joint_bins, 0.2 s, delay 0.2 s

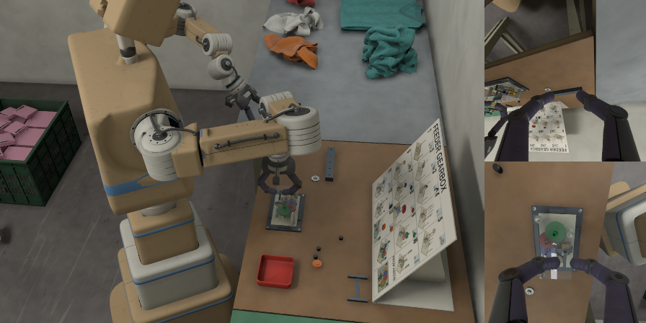R joints 95 16 -111 108 -70 -2 29, 337 -149 65, 0 0 -100, -88 48 0, 13, tips 0 -16 130, 0 14 130. L joints 71 43 -87 123 -48 -36 15, 409 113 108, 46 -46 -76, 71 71 0, 35, tips 0 26 146, 0 -25 147. Torso joints 497. Base. Camera -66 -1200 1196, 21 72 -66, 94 -33 -7

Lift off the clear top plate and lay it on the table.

128 129 128 129 128 128 128 27 128 128 128 128 128 128 128 128 128 128 128 128 128 70 128 128 128 128 128 128 128 128 128 128
